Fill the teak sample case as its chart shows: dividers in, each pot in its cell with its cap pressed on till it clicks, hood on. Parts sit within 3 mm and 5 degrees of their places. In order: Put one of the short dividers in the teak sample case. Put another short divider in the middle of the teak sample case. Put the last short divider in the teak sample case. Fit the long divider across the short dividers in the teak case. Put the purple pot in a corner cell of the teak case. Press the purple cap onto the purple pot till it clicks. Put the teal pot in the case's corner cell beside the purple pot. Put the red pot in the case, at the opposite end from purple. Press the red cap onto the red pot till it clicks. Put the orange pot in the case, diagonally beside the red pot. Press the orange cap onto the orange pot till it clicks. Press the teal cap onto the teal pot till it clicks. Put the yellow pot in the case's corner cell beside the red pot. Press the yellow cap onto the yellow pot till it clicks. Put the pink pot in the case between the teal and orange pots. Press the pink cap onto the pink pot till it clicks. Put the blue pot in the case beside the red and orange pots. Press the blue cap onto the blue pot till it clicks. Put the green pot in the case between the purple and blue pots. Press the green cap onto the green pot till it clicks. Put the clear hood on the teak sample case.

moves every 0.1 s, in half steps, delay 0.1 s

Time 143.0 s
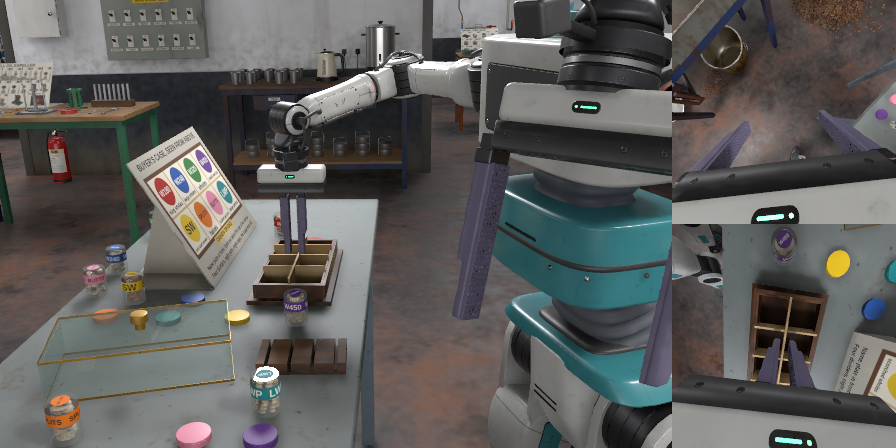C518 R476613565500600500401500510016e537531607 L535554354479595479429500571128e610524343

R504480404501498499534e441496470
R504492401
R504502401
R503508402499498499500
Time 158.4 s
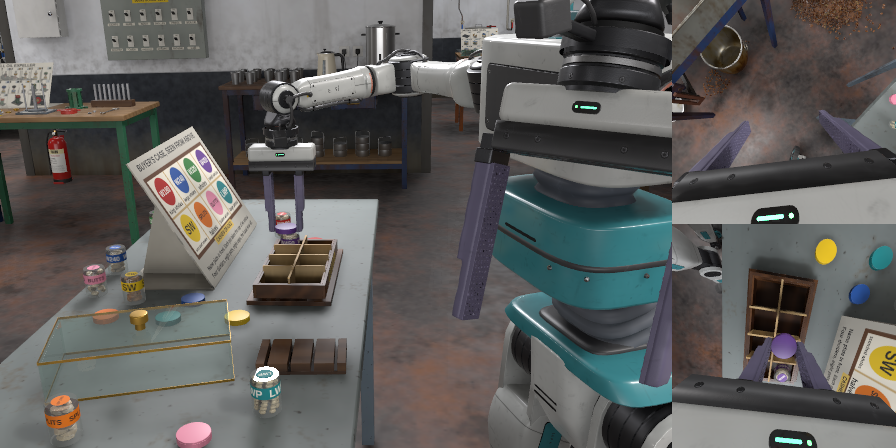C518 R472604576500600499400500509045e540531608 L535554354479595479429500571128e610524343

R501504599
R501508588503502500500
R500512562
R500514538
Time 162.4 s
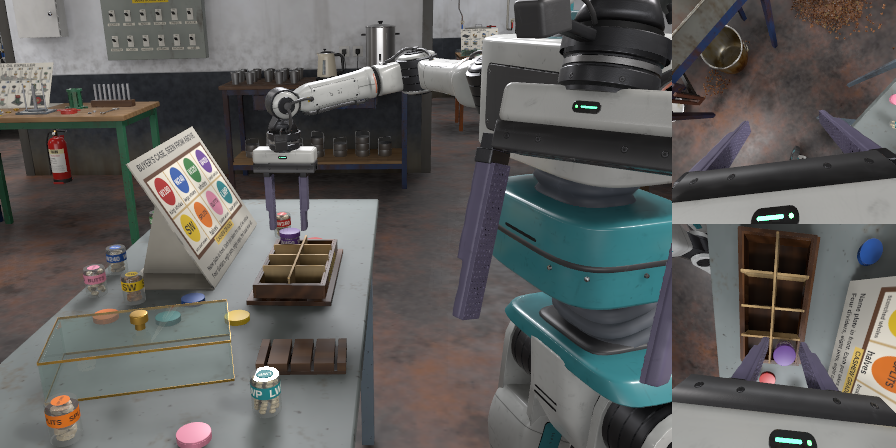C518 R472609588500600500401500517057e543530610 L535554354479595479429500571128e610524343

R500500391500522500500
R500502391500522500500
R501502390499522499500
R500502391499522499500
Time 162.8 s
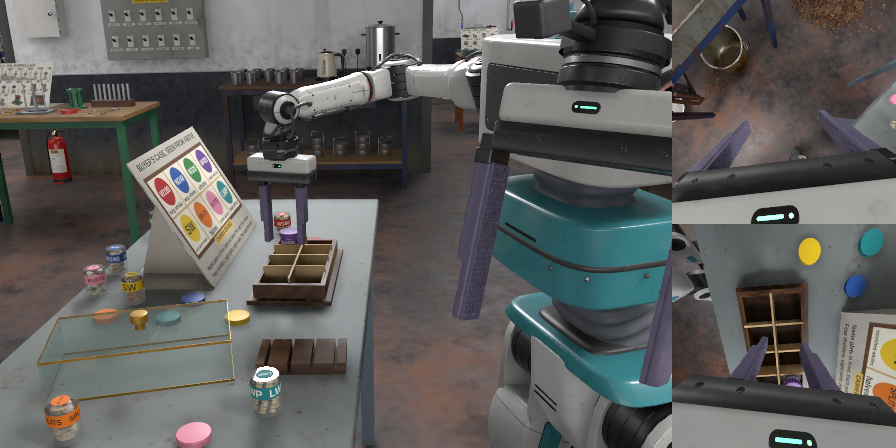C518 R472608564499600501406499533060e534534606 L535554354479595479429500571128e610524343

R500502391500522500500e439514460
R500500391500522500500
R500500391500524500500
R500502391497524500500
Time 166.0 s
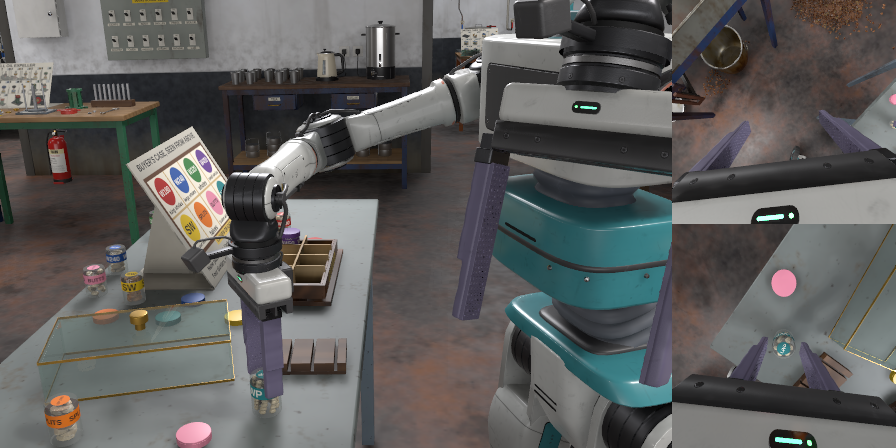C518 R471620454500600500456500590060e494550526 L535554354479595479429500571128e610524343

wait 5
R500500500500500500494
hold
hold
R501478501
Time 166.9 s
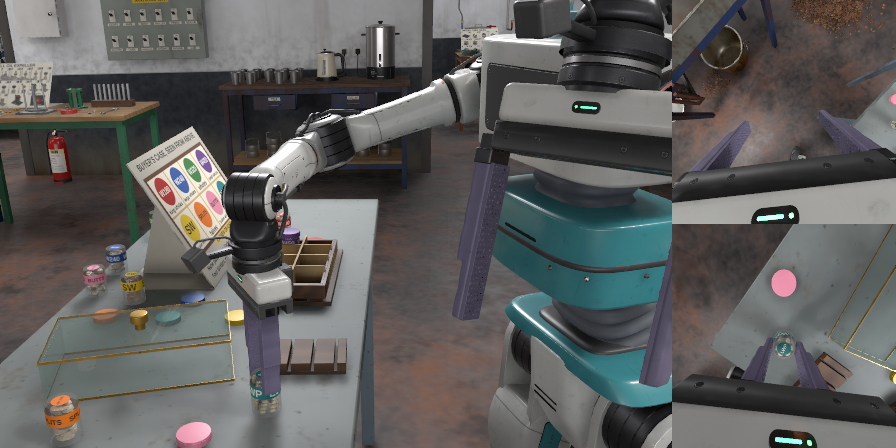C518 R471620454500600500456500590041e494550526 L535554354479595479429500571128e610524343

R502458507
R503444535
R506442565
R509454590
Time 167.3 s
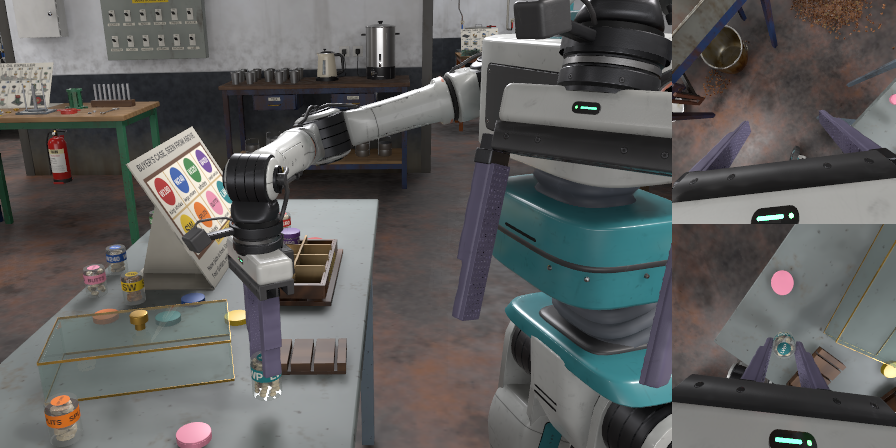C518 R472613457499600500456500590041e493547530 L535554354479596479429500571128e610524343

R513470604
R513484610
R512492611
R510496613
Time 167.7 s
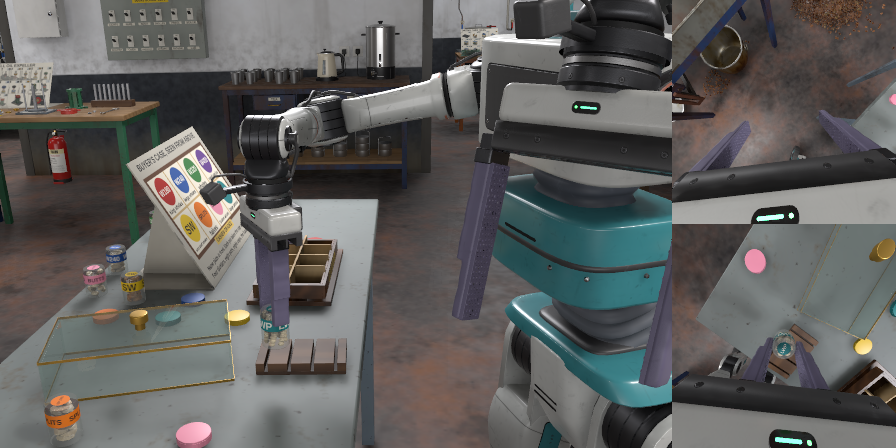C518 R474605478499600499456500590041e494544551 L535554354479596479430500571128e610524343

R513498613
R515498611501502499500
R512496611
R512498611
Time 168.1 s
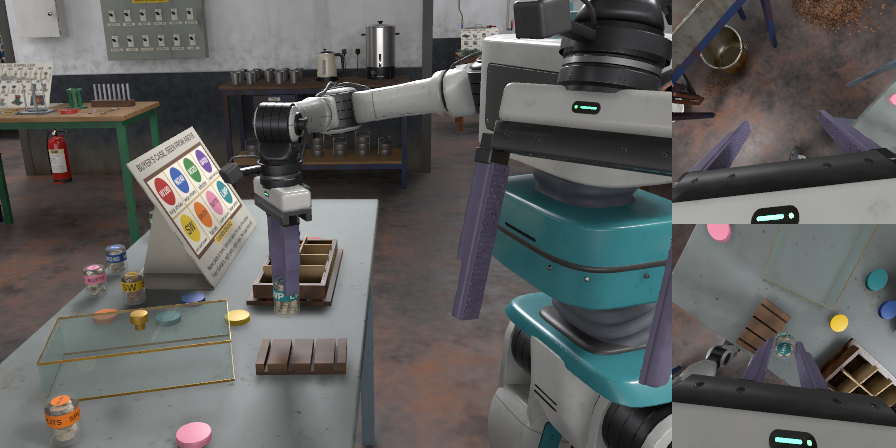C518 R477604502499600499457500590041e502543574 L535554354479596479430500571128e610524343

R513498610
R512496609
R510496610
R513498610
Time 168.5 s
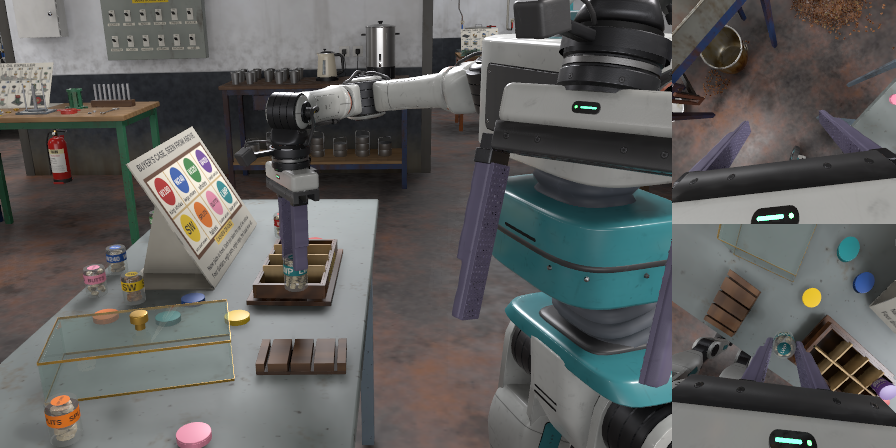C518 R479604527499600499457500590041e516539593 L535554354479596479430500571128e610524343

R512498609501502499500
R512498609
R510496610
R510496610
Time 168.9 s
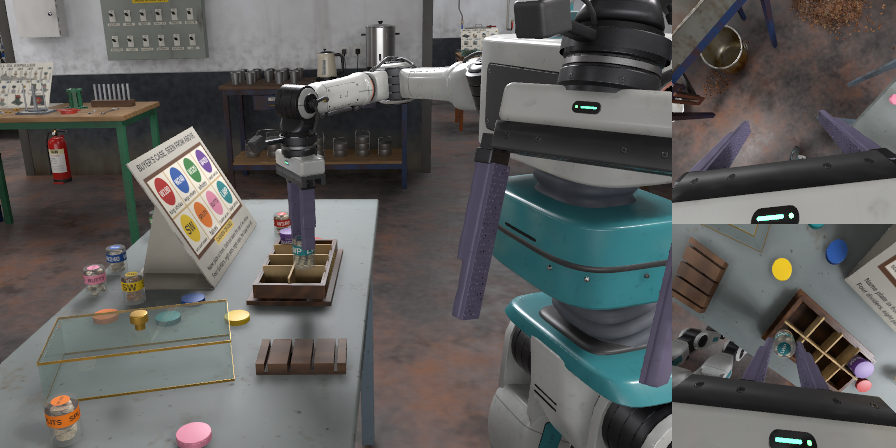C518 R482603551500600500458500591041e534534605 L535554354479596479429500571128e610524343

R513498610
R513498610
R512500609
R510502601e550484511
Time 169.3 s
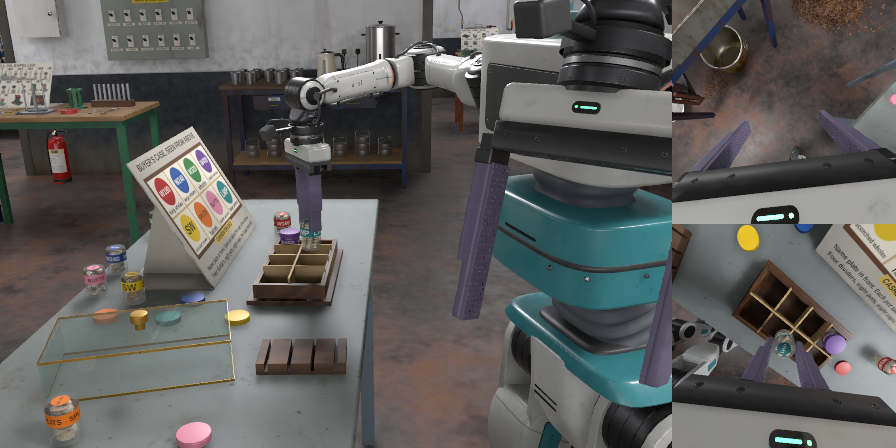C518 R485603575500600500458500591041e550527612 L535554354479595479429500571128e610524343

R510506593e540492507
R506512568501502501500
R505516542
R501510520
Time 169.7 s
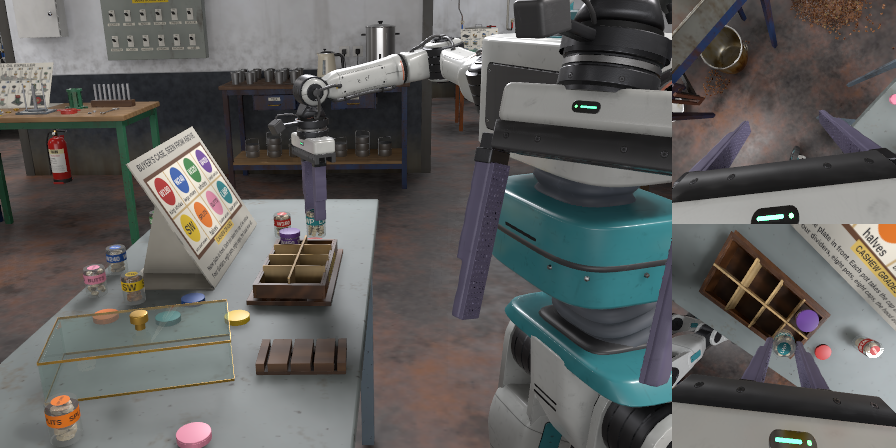C518 R487604594500600499458501591041e558524613 L535554355479595479430500571128e610524343

hold
hold
hold
R503516500
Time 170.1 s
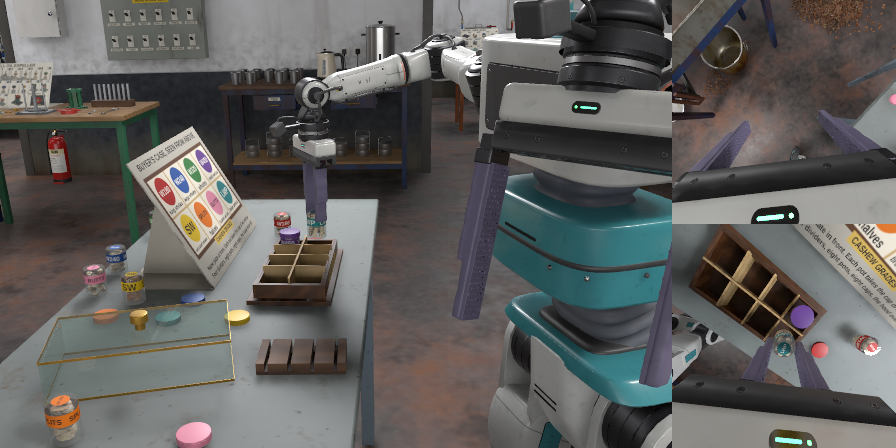C518 R487606597500600500459500591041e559524613 L535554354479595479429500571128e610524343

R504534498
R501544499
R500546500
R501536501
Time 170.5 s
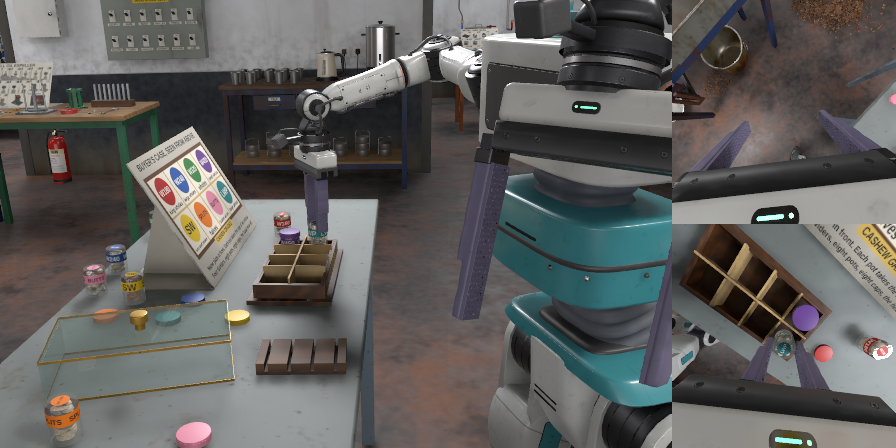C518 R487612597500600500459500591041e558524613 L535554354479595479429500571128e610524343

R500522500500500500515
R500510500500500500512
hold
hold
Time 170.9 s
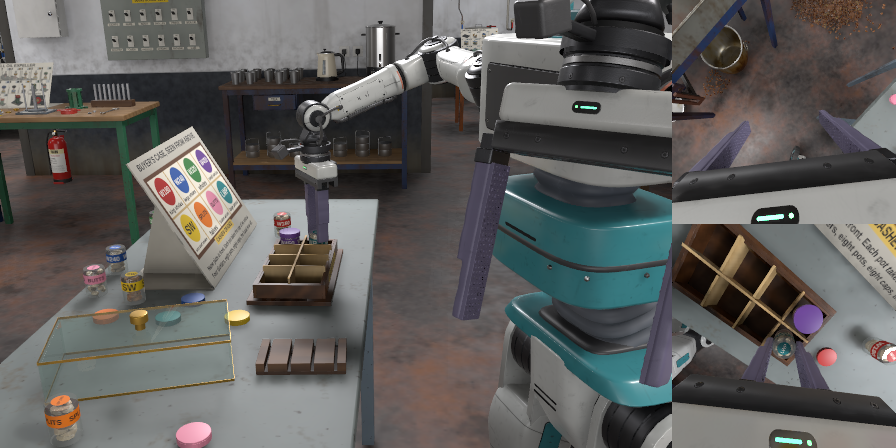C518 R487617597500600500459500591041e556525613 L535554354479595479429500571128e610524343

hold
hold
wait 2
R500482500
R497462503500500500507
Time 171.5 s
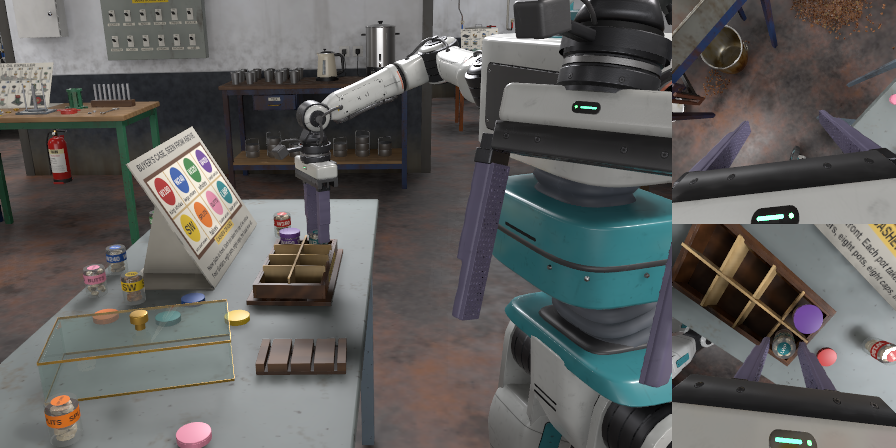C518 R487617597500600500459500591053e556525613 L535554354479595479429500571128e610524343

R485452525497504503500
R472454551496508507500
R462468571496510510500
R454484583496512510500
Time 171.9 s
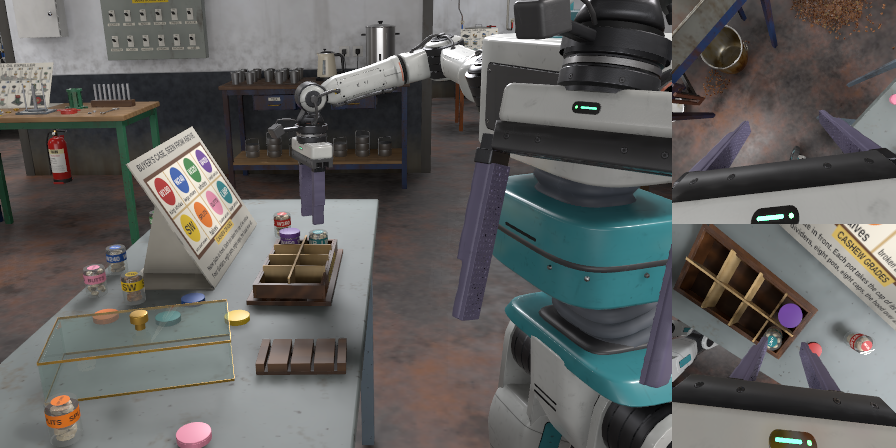C518 R483607604496600498462500593060e559523613 L535554354479595479429500571128e610524343

R450494590496512510500
R449498591496512513500
R450502590498514514500
R453508590499514513500
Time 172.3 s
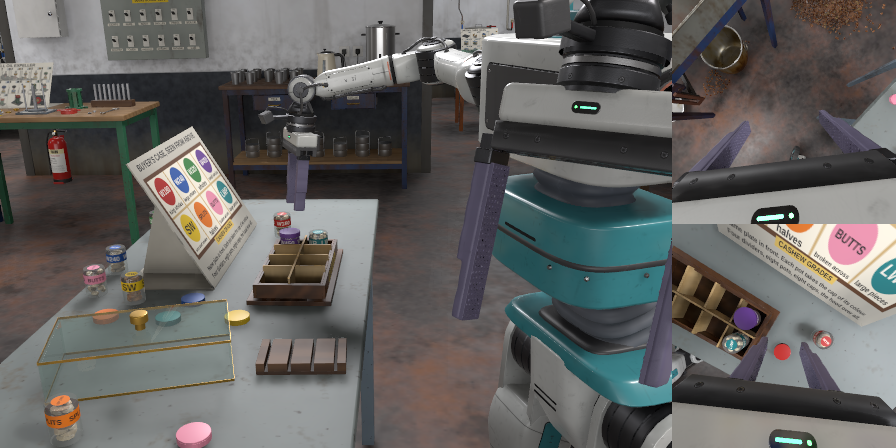C518 R473606624488599495471501596060e554525612 L535554354479595479430500571128e610524343

R455516581499512513500
R462524568499510510500
R476530546500506506500
R487530523
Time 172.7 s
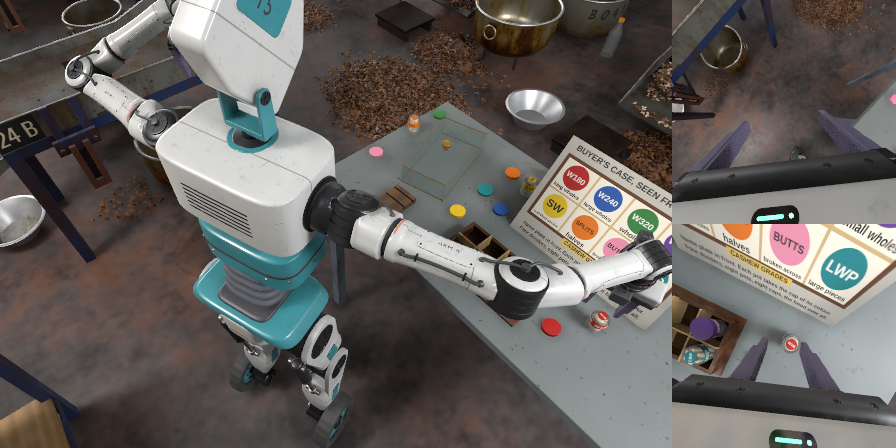C551 R648756388511598518582501443060e569676355 L402700549501595530600500496128e339670506

R510518497500502496500
hold
hold
hold
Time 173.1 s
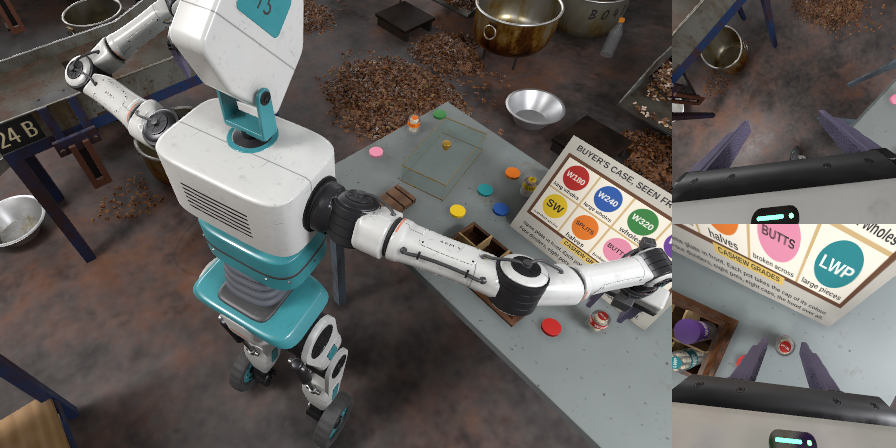C551 R650759388513598518581500442060e570677358 L402700549501595530600500496128e339670506

R502516498
R504528496
R504532496
R502528500
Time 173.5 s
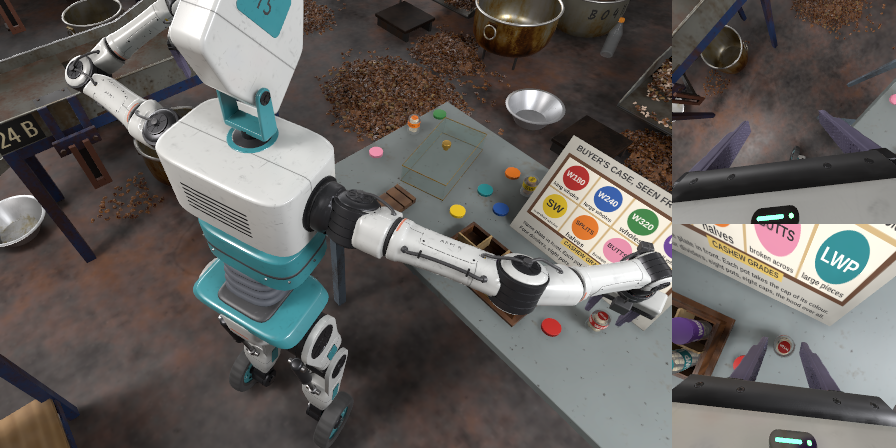C551 R650763387513598518581500442060e570678359 L402700549501595530600500496128e339670506

R500516500
R500506500
hold
R500500500500500500475
hold
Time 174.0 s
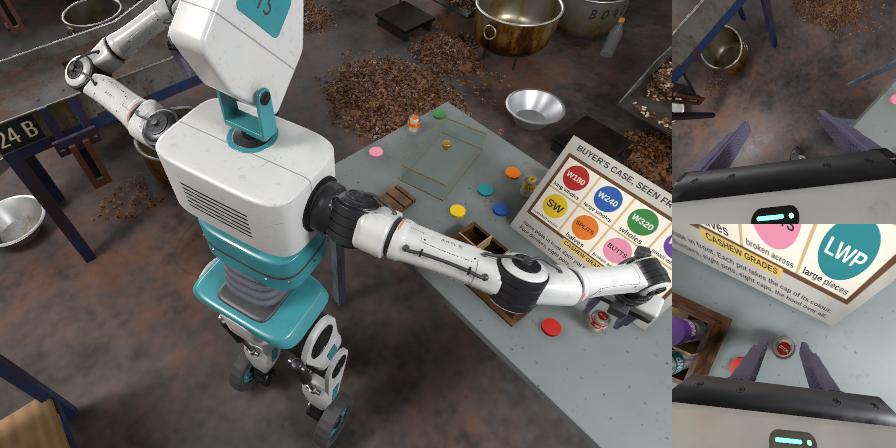C551 R650766387513598518581500442060e571680360 L402700549501595530600500496128e339670506

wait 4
R500500500500500500494
hold
hold
R500480500
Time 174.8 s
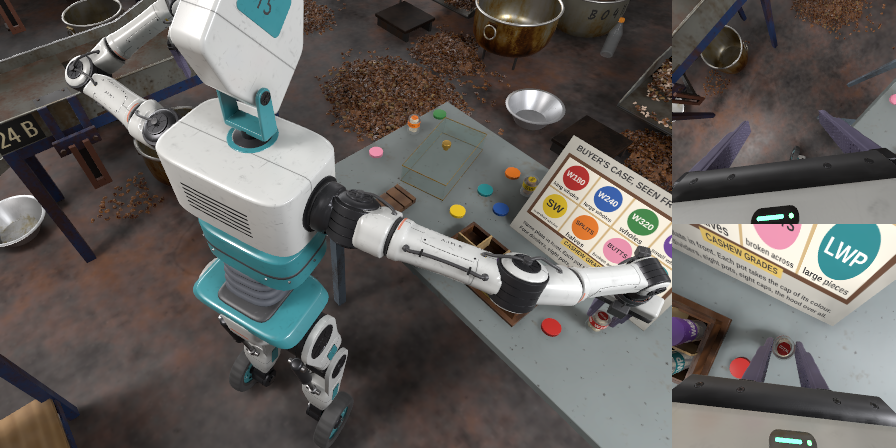C551 R650766387513598518581500442040e571680360 L402700549501595530600500496128e339670506

R498458502
R491432509
R479418520
R461422537
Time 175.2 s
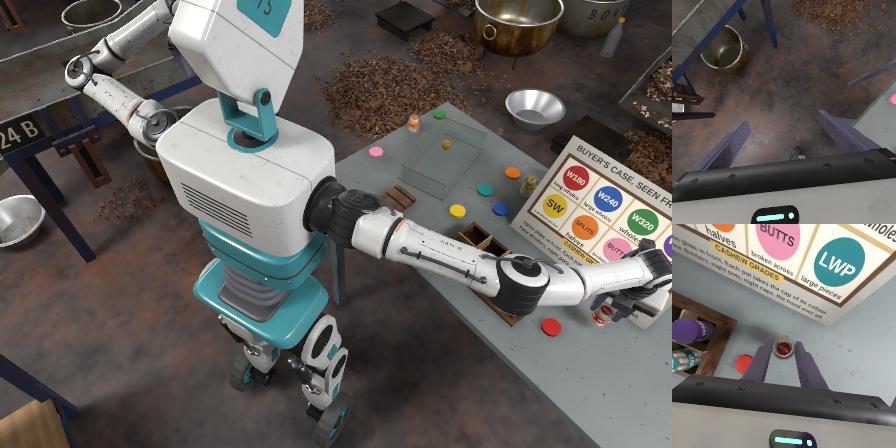C551 R650760387513598518581500442040e570677357 L402700549501595530600500496128e339670506

R446436552
R435456563e484492469
R429472570500502502500
R426484574
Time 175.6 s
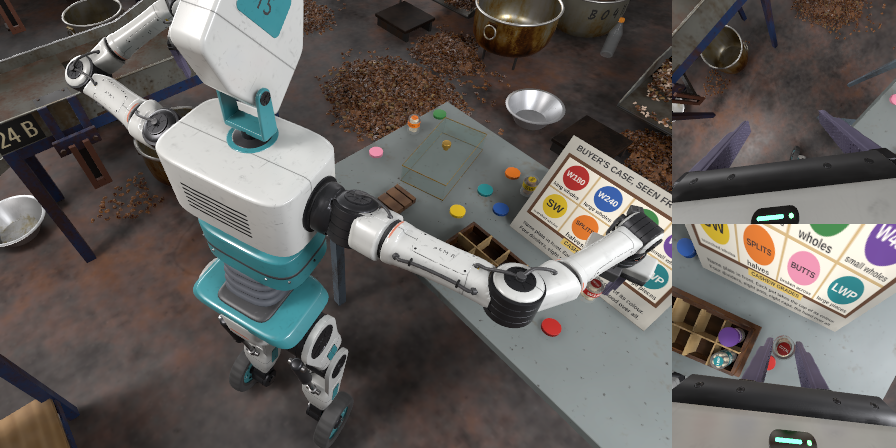C551 R639743398513598518581499442040e565673349 L402700549501595530600500496128e339670506

R426494574
R426500574
R426500576
R424500576500502502500
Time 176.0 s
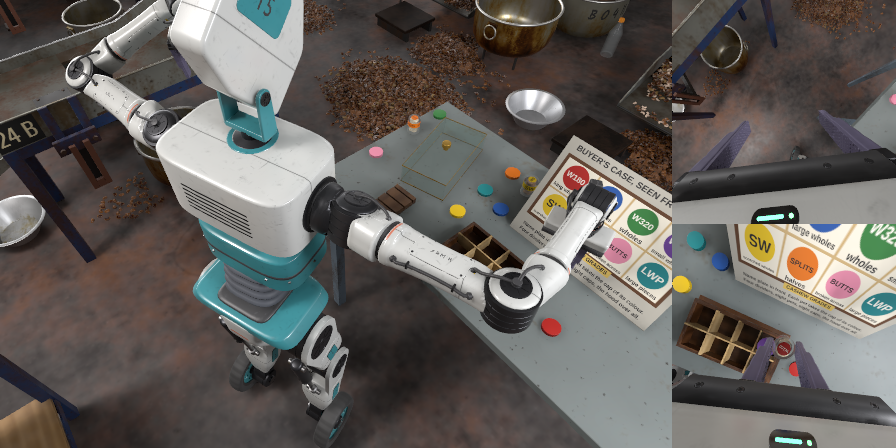C551 R623741414513598517581499441040e563672347 L402700549501595530600500496128e339670506

R424500574
R426502574
R426504574
R426508574502502500500
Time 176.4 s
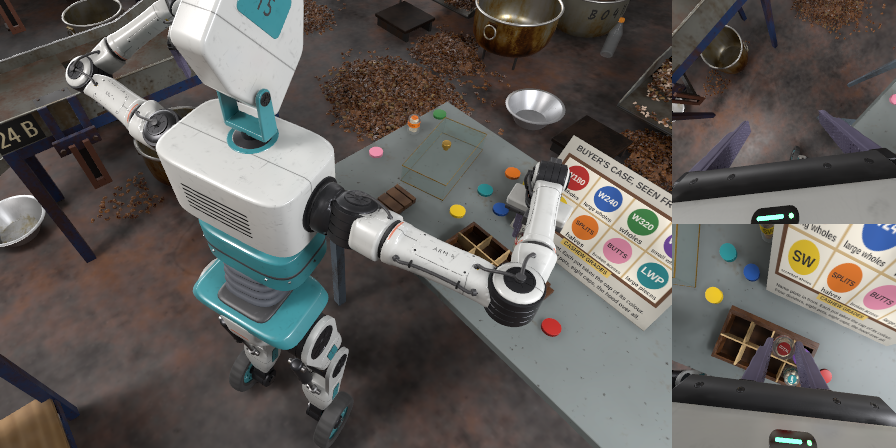C551 R608741429513598517580499440040e566674351 L402700549501595530600500496128e339670506

R427514570
R437524563
R448532552500500502500e521516542
R466536533e514508531
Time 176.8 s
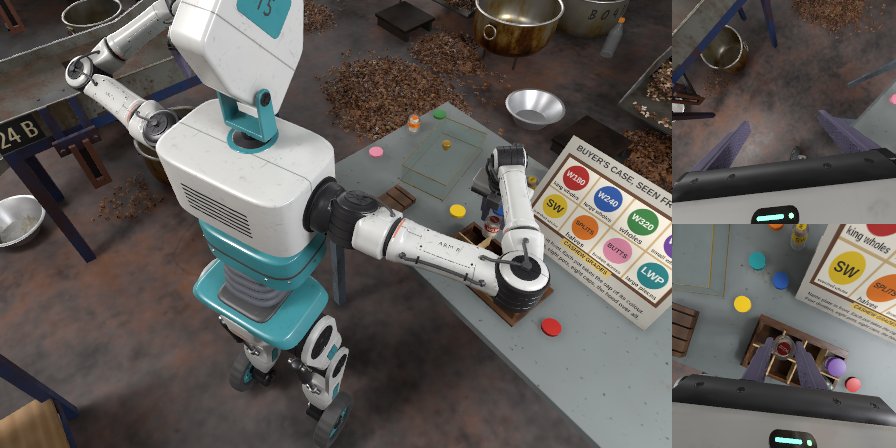C551 R591745446514597517579499439040e571678360 L402700549501595530600500496128e339670506

R485530517
R494518504
hold
hold
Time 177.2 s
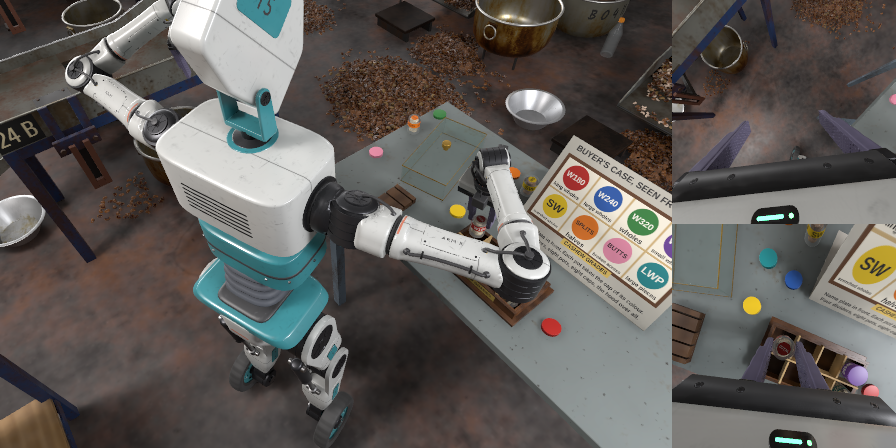C551 R586751451513598517579500439040e573679365 L402700549501595530600500496128e339670506

R500500500
R500504500
R500516502
R500532502
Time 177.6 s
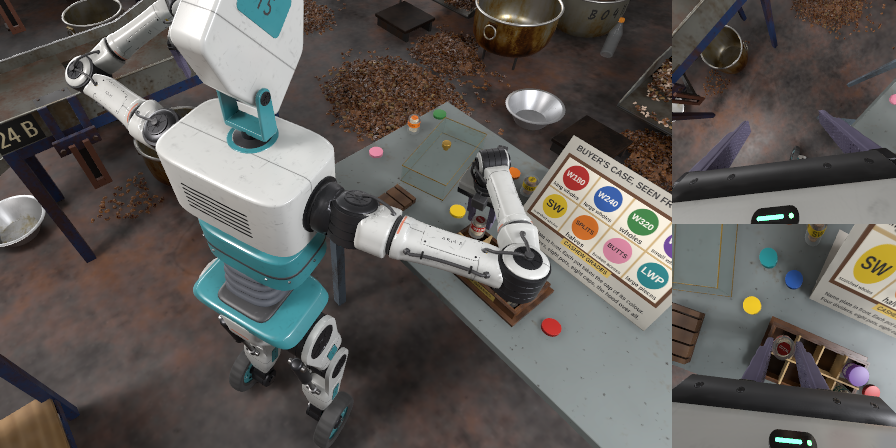C551 R586751451513598517579500439040e573679364 L402700549501595530600500496128e339670506

R500544500
R500546500
R500538500
R500524500500500500514
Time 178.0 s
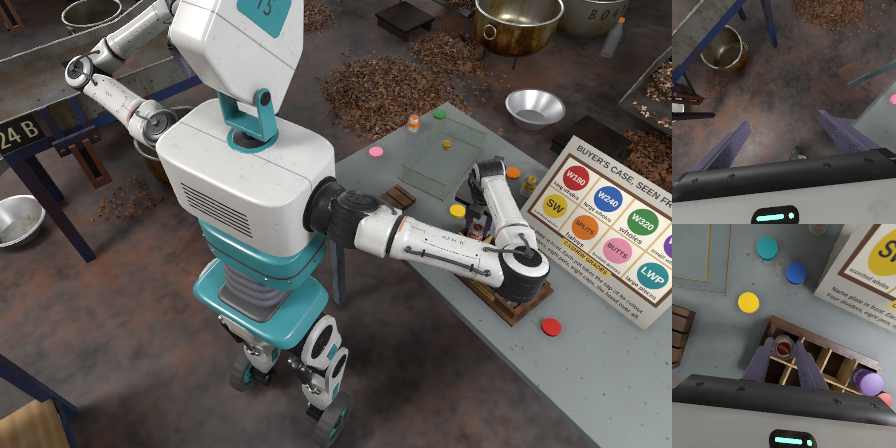C551 R586761451513598517579500439040e573681366 L402700549501595530600500496128e339670506

R500510500500500500512
hold
hold
hold
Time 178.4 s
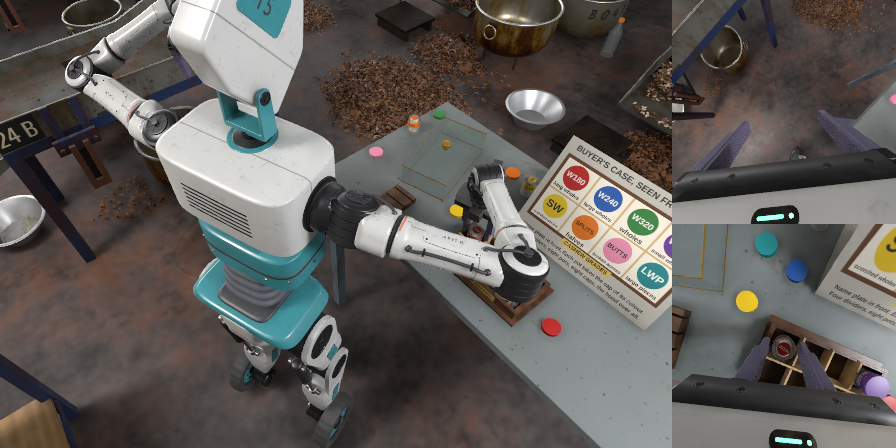C551 R586763451513598517579500439053e574682366 L402700549501595530600500496128e339670506

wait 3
R500482500
R502460496
R512446477
R525444456496500502511
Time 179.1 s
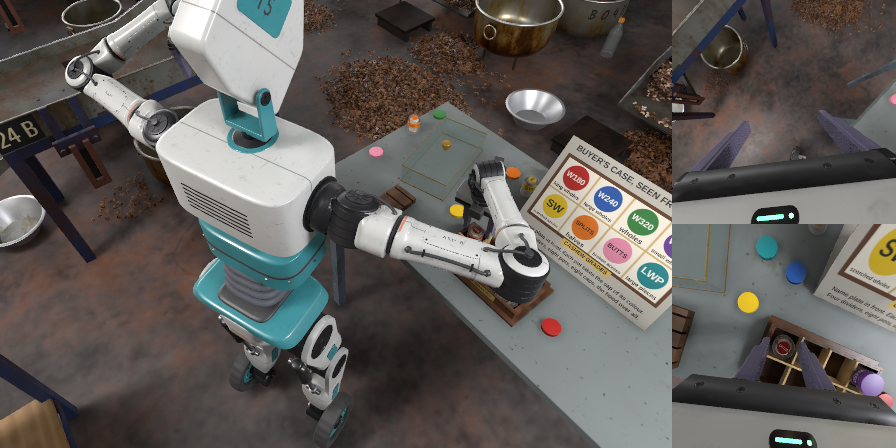C551 R586759451513598517579500439052e573681365 L402700549501595530600500496128e339670506

R537456433494500504500
R548472418492498507500
R551486410492498507500
R549494408492498507500
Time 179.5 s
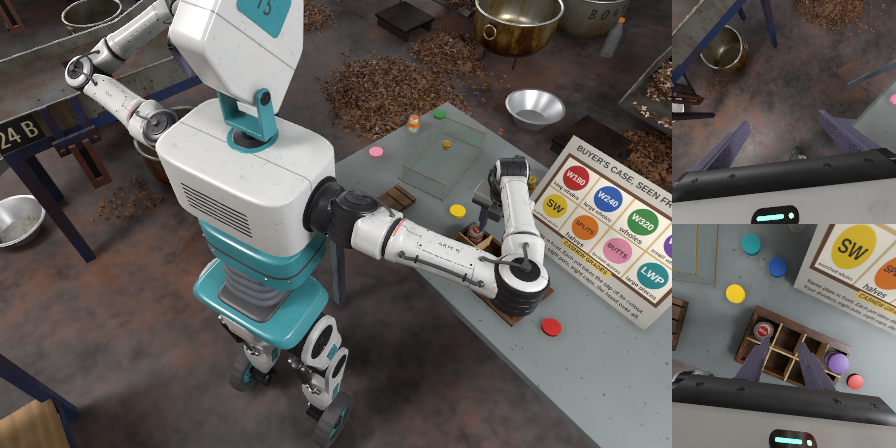C551 R594749437510598514580500440052e569676355 L402700549501595530600500496128e339670506

R551498408492498505500
R551500410492500505500
R551504410492500505500e482492475
R551508408492498505500e487496483
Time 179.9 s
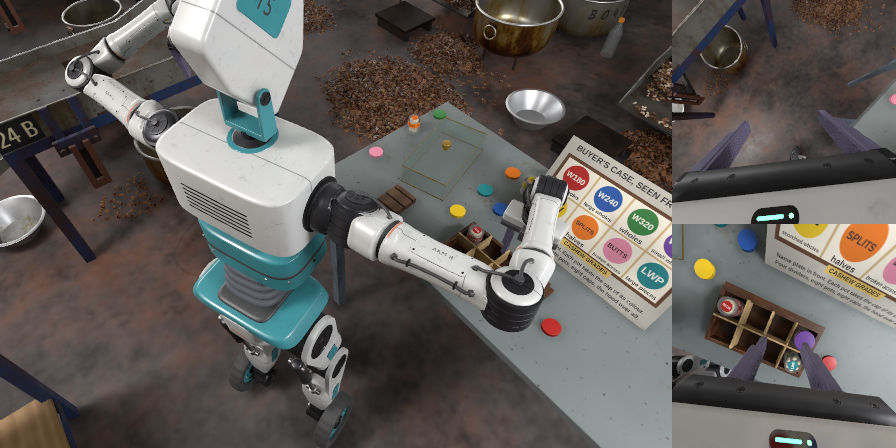C551 R605748417506599509580501441063e563671347 L402700549501595530600500496128e339670506

R551514410492498505500e491498489
R549524412492500505500e498500496
R544536422492500503500
R535548437494498502500
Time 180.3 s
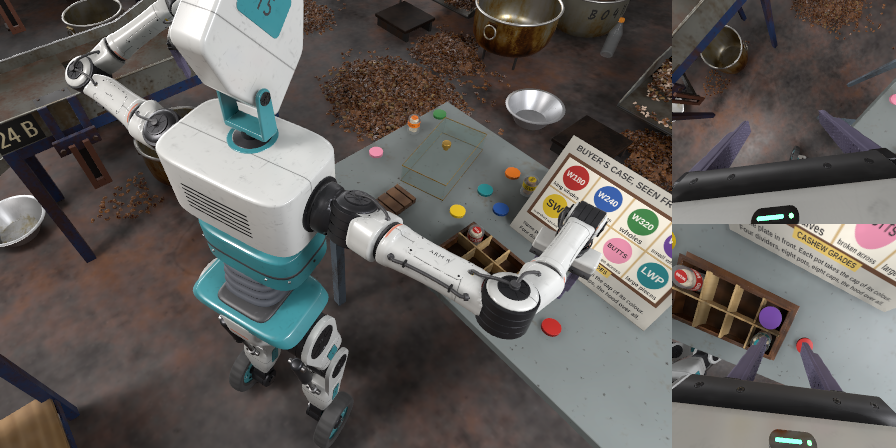C551 R616752397502600504581501441063e561671344 L402700549501595530600500496128e339670506

R524560454494498502500
R518566469
R511558485
R504540496
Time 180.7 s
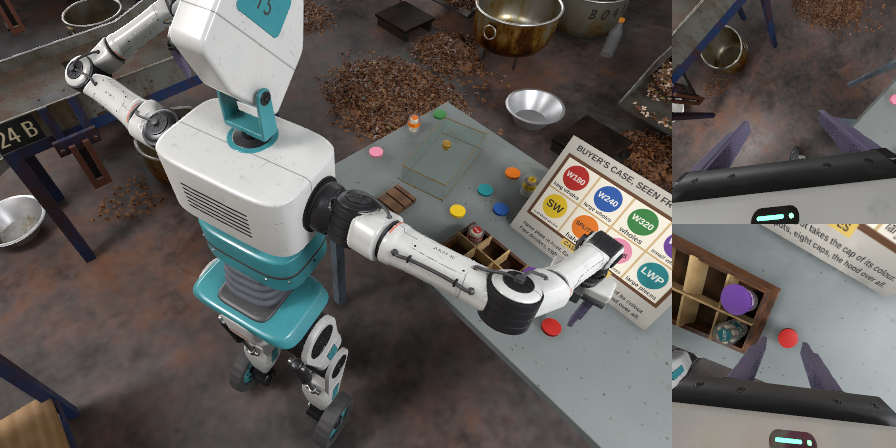C551 R622764387499600500582501442063e563672347 L402700549501595530600500496128e339670506

R500520498
R500506500
hold
hold
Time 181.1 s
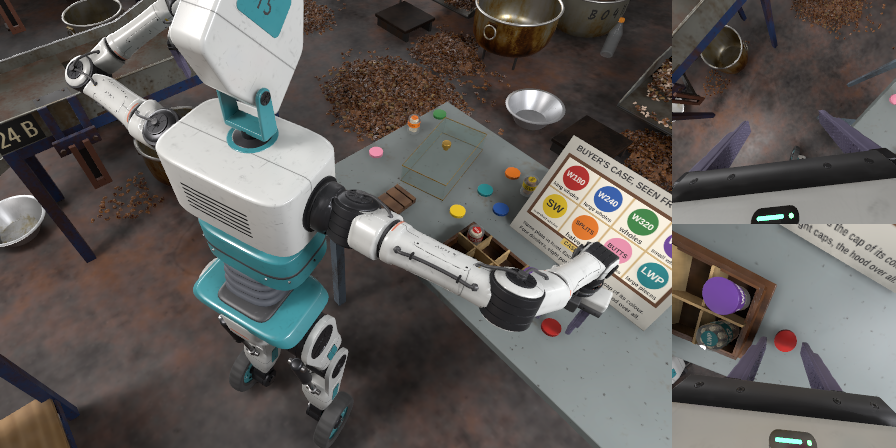C551 R622770386500600500581500442063e564673348 L402700549501595530600500496128e339670506

R502514500
R504528498
R504534498
R502530498
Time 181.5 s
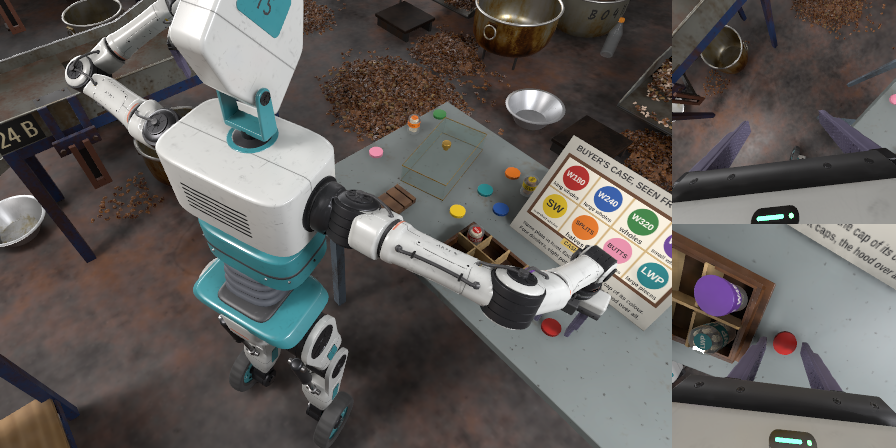C551 R623774386500600500582500442063e565674349 L402700549501595530600500496128e339670506

R500518500
hold
hold
R500498500500500500472
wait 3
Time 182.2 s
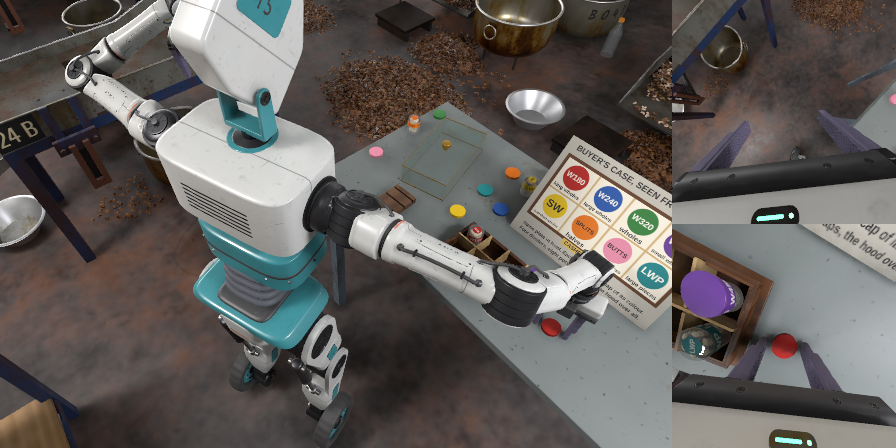C551 R623777386500600500582500442063e566675351 L402700549501595530600500496128e339670506

hold
hold
hold
hold
R500480500
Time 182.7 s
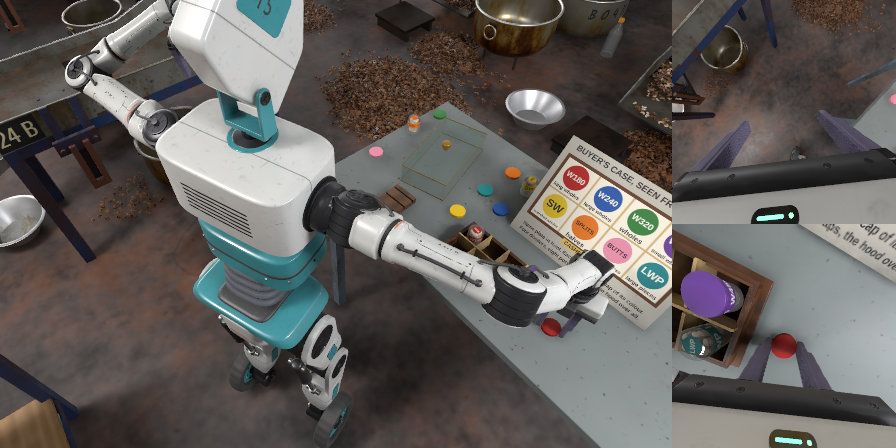C551 R623777386500600500582500442045e566675351 L402700549501595530600500496128e339670506

R498458504
R491434515
R482420527
R468424547500502500500
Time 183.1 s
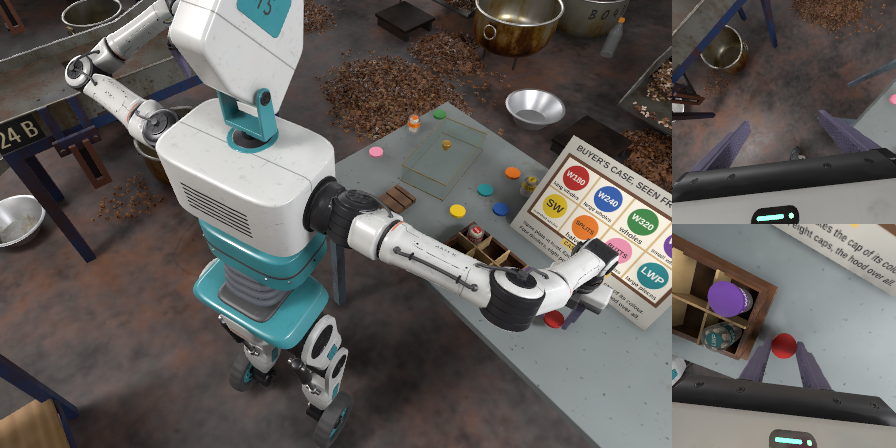C551 R622766388500600500581500442045e564673348 L402700549501595530600500496128e339670506

R457438564
R450454576
R444470585500502502500
R441482589
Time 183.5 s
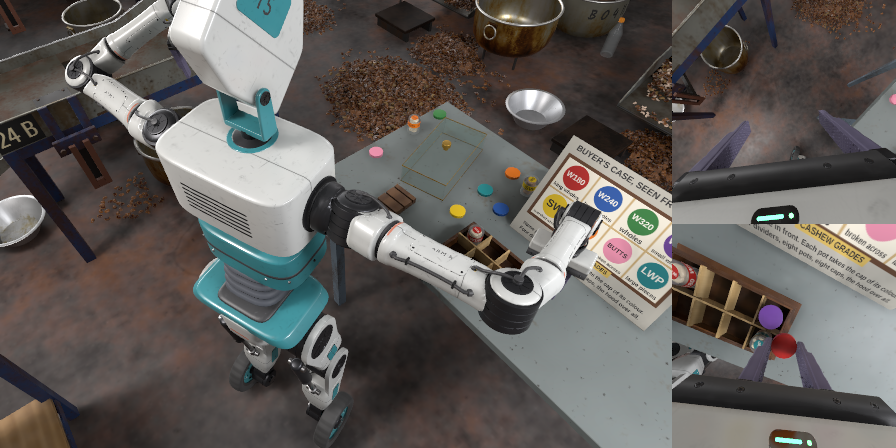C551 R612753402501600500581499441045e563671346 L402700549501595530600500496128e339670506

R441490589
R441494589500502502500
R441496589
R441498589
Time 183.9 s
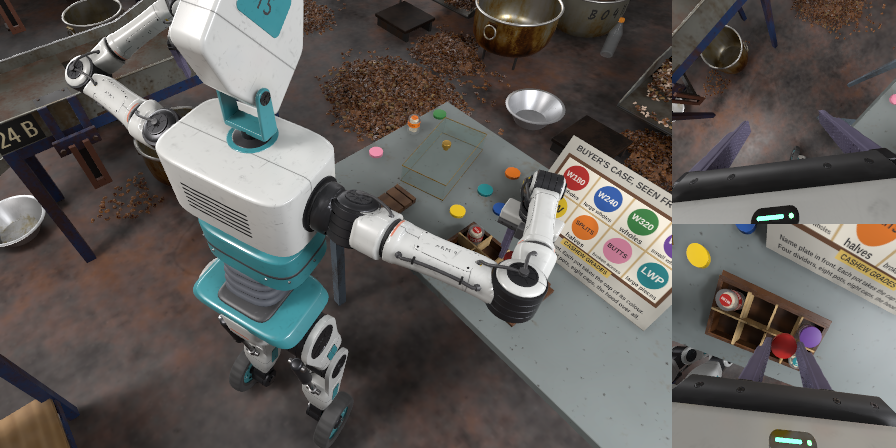C551 R599751422500600500580500440045e567674353 L402700549501595530600500496128e339670506

R441500587
R444502583500502500500
R452504574e522516556
R464510553e515504543
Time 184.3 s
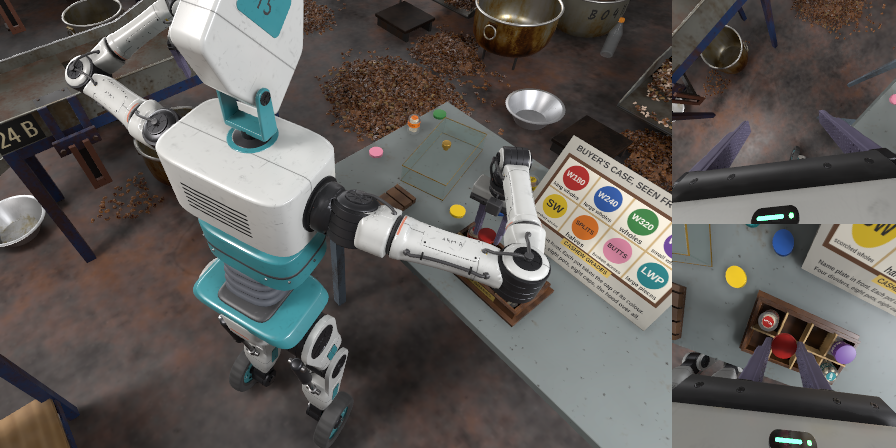C551 R587751440500600500579500439045e573680365 L402700549501595530600500496128e339670506

R478512532e508504527
R489510515502500502500e503506512
hold
hold
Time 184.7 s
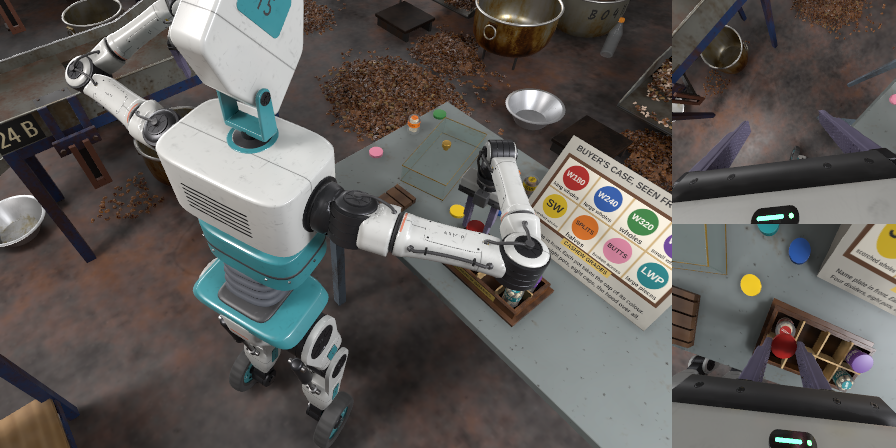C551 R583753446500600500579500439045e575681372 L402700549501595530600500496128e339670506

hold
R509510511
R518522521
R516528519
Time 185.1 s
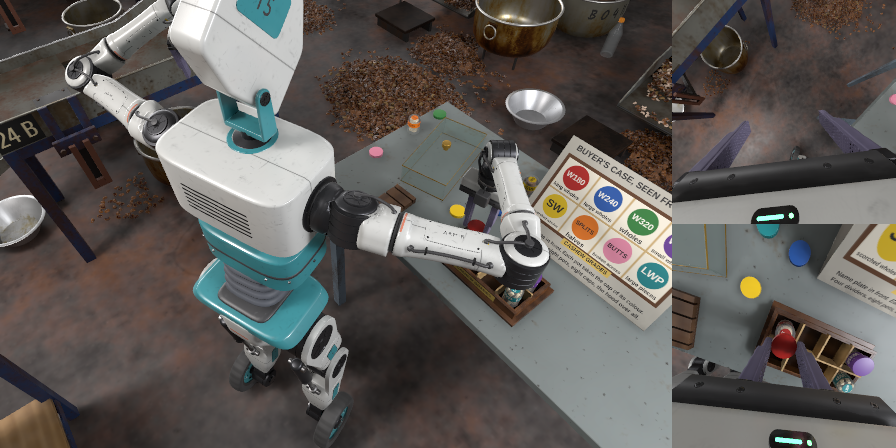C551 R584755448499600500579501439045e576682373 L402700549501595530600500496128e339670506

R509528511500500498500
R504524506
R502522502
R500522500
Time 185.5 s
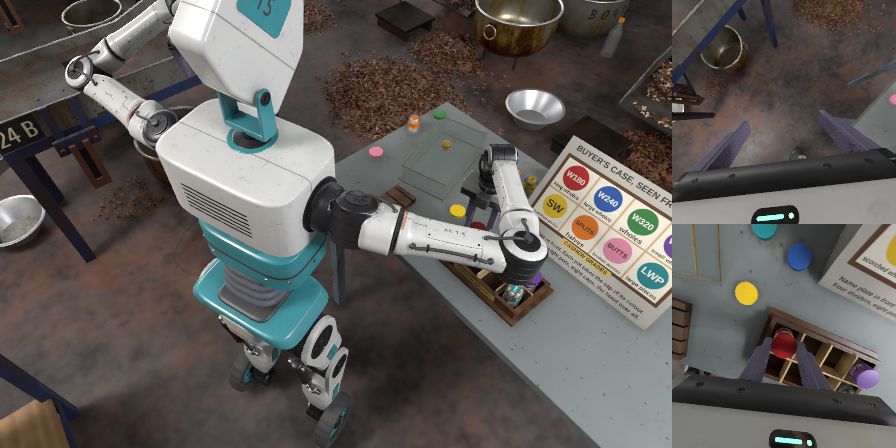C551 R586760450500600500579500439045e576684376 L402700549501595530600500496128e339670506

R500520500
hold
R500520498
hold
hold
